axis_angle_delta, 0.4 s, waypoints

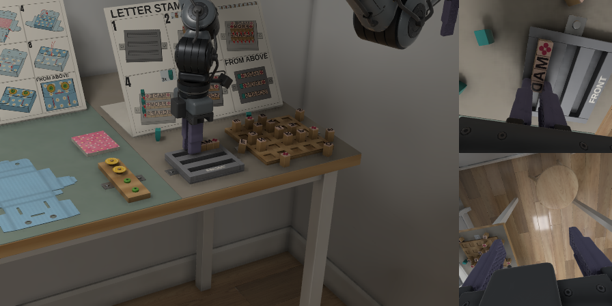R 617 -31 317, 0 0 -100, 0 -100 0, 94. L 167 268 34, 0 0 -100, 0 -100 0, 15. Base. Camera -544 -1035 794, 47 75 -46, 86 -51 5

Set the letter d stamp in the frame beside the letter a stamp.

right position: 0.0 0.0 0.0
left position: 0.0 0.0 -0.1; rotation: -0.89 -0.31 0.32 0.1; gripper: 3.0
base: 0.0 0.0 0.0
